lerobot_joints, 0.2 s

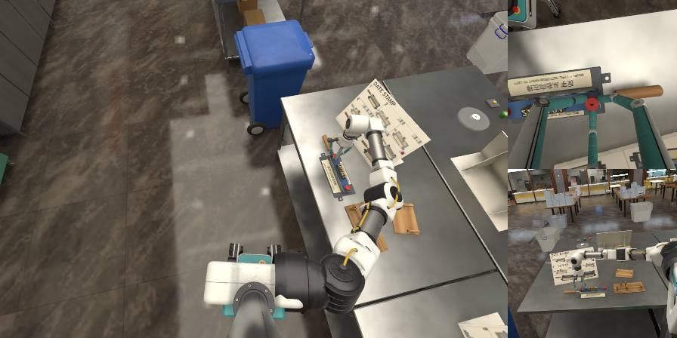R joints 59 42 -52 45 -117 84 -160, 648 -426 900, 0 0 -100, 92 -39 0, 21, tips 0 -18 199, 14 8 199, -14 9 199. Torso joints 494. Base. Camera 39 -8 1997, 42 2 -91, 4 -100 -1
{"j1.pos": 58.8, "j2.pos": 42.0, "j3.pos": -52.2, "j4.pos": 45.5, "j5.pos": -117.2, "j6.pos": 84.3, "j7.pos": -160.2, "grip.pos": 12, "thumb_x.pos": 0.0, "thumb_y.pos": -18.2, "thumb_z.pos": 198.6, "index_x.pos": 14.0, "index_y.pos": 8.3, "index_z.pos": 198.8, "middle_x.pos": -14.0, "middle_y.pos": 9.3, "middle_z.pos": 198.8, "t1.pos": 493.7, "forward.pos": 0.0, "left.pos": 0.0, "turn_left.pos": 0.0}

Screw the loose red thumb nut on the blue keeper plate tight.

{"j1.pos": 57.3, "j2.pos": 41.3, "j3.pos": -48.1, "j4.pos": 45.8, "j5.pos": -120.3, "j6.pos": 85.6, "j7.pos": -126.3, "grip.pos": 4, "thumb_x.pos": 0.0, "thumb_y.pos": -4.8, "thumb_z.pos": 194.4, "index_x.pos": -1.7, "index_y.pos": -1.0, "index_z.pos": 192.5, "middle_x.pos": 1.6, "middle_y.pos": -1.9, "middle_z.pos": 192.8, "t1.pos": 494.5, "forward.pos": 0.1, "left.pos": 0.0, "turn_left.pos": 0.0}
